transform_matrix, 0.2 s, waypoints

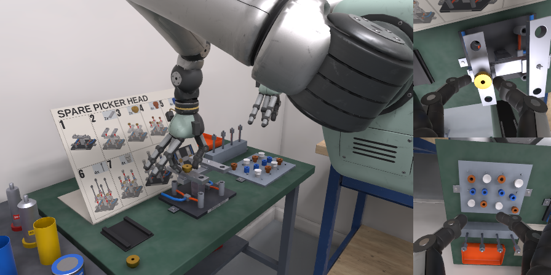R 464 -294 176, 1 0 -100, -14 99 0, 42, tips 0 -32 145, 23 102 130, 0 29 146, -23 102 130. L 493 70 116, 1 0 -100, -28 -96 0, 31, tips 0 25 145, 23 -102 129, 0 -24 146, -23 -103 129. Base. Camera -47 613 463, 62 -71 -33, -75 -66 2
right matrix: -0.991 -0.135 0.007 0.464 -0.136 0.991 -0.003 -0.294 -0.007 -0.004 -1.000 0.176; gripper: 0.042; thumb: 0.000 -0.032 0.145; index: 0.023 0.102 0.130; middle: 0.000 0.029 0.146; ring: -0.023 0.102 0.130
left matrix: 0.960 -0.279 0.006 0.493 -0.279 -0.960 -0.001 0.070 0.006 -0.001 -1.000 0.116; gripper: 0.031; thumb: 0.000 0.025 0.145; index: 0.023 -0.102 0.129; middle: 0.000 -0.024 0.146; ring: -0.023 -0.103 0.129
base: 0.000 0.000 0.000

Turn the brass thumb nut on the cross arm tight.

right matrix: -0.991 -0.135 0.007 0.464 -0.136 0.991 -0.003 -0.294 -0.006 -0.004 -1.000 0.177; gripper: 0.043; thumb: 0.000 -0.031 0.144; index: 0.023 0.103 0.129; middle: 0.000 0.028 0.147; ring: -0.023 0.103 0.129
left matrix: 0.822 0.570 0.006 0.493 0.570 -0.822 -0.007 0.069 0.001 0.009 -1.000 0.116; gripper: 0.032
base: 0.000 0.000 -0.001
